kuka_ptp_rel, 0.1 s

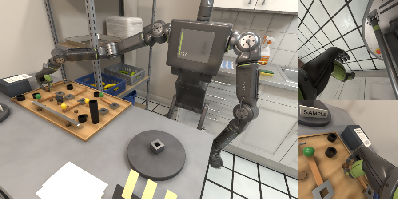R joints 32 59 -11 50 30 -60 41, 461 -734 883, 1 -3 -100, 46 -89 3, 8, tips 15 30 124, 17 63 126, 6 44 72, -9 40 63, -21 39 57. L joints 22 21 -119 43 68 -42 67, 44 282 462, -87 5 -49, -47 -40 79, 50, tips 15 -14 125, 21 -79 126, 4 -80 125, -12 -80 122, -28 -82 109. Torso joints 458. Base. Camera 904 159 1327, -77 -37 -51, -47 88 7

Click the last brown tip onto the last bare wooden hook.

R: PTP_REL {A1 -0.25, A2 0.17, A3 0.11, A4 0.62, A5 0.05, A6 -0.40, A7 0.26}
R: GRIP(22.0)
R: SET_thumb({thumb_x 0.1, thumb_y 1.0, thumb_z -0.1})
R: SET_index({index_x -1.2, index_y -0.8, index_z -0.1})
R: SET_middle({middle_x 0.0, middle_y 0.0, middle_z 1.9})
R: SET_ring({ring_x 0.0, ring_y 0.0, ring_z 1.9})
R: SET_little({little_x -0.2, little_y 0.0, little_z 1.9})
L: GRIP(49.7)
